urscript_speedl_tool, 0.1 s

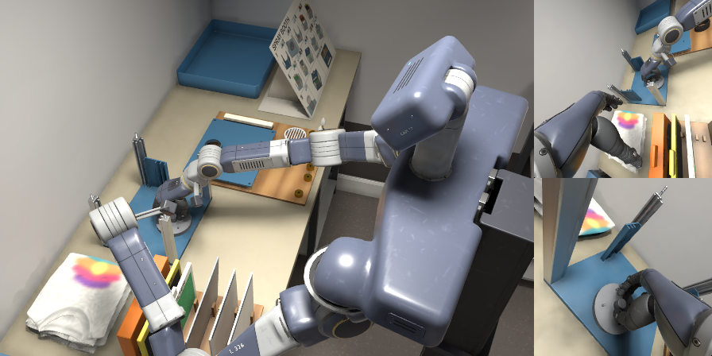R -264 1212 1021, -3 100 2, -100 -3 2, 24, tips 15 29 124, 24 68 125, 7 67 125, -10 40 62, -21 39 56. L -296 973 746, 0 100 0, 37 0 -93, 96, tips 15 12 123, 21 -106 124, 4 -106 125, -13 -107 122, -28 -104 102. Base. Camera 2055, 0 72 69, 100 0 0

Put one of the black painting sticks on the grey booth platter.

speedl(in_tool([0.000, -0.005, -0.114, 0.00, 0.00, 0.00]), a=5) # right
rq_move(175) # right
set_thumb([0.000, 0.012, 0.000]) # right
set_index([0.000, 0.000, 0.000]) # right
set_middle([0.000, 0.000, 0.000]) # right
set_ring([0.000, 0.000, 0.000]) # right
set_little([0.000, 0.000, 0.000]) # right
speedl(in_tool([0.000, 0.000, 0.000, 0.00, 0.00, 0.00]), a=5) # left
rq_move(0) # left
set_thumb([0.000, 0.000, 0.000]) # left
set_index([0.000, 0.000, 0.000]) # left
set_middle([0.000, 0.000, 0.000]) # left
set_ring([0.000, 0.000, 0.000]) # left
set_little([0.000, 0.000, 0.000]) # left
set_base([0.000, 0.000, 0.00])
